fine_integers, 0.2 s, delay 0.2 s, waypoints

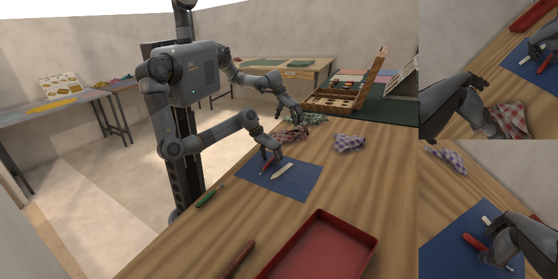R 439 35 831, -1 1 -100, 100 5 -1, 34, tips 17 22 124, 26 72 125, 6 72 125, -15 72 121. L 418 271 924, 0 -1 -100, -97 24 0, 96, tips 17 13 122, 29 -106 123, 6 -107 125, -18 -107 121. Base. Camera 749 -716 1379, -58 66 -47, 78 61 -11
43870,3524,83090,-21610,-22663,18,3363,1672,2172,12367,2580,7202,12504,560,7169,12505,-1483,7205,12106,41767,27139,92360,19328,-24680,114,9600,1687,1264,12196,2906,-10598,12349,560,-10689,12459,-1799,-10703,12099,0,0,0

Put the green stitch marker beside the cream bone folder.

46133,2609,84932,-21208,-21334,1804,5025,1674,1319,12365,2664,8035,12501,560,7984,12501,-1566,8019,12101,41790,27087,92422,19328,-24680,113,9600,1687,1264,12196,2906,-10598,12349,560,-10689,12459,-1799,-10703,12099,-1,0,1
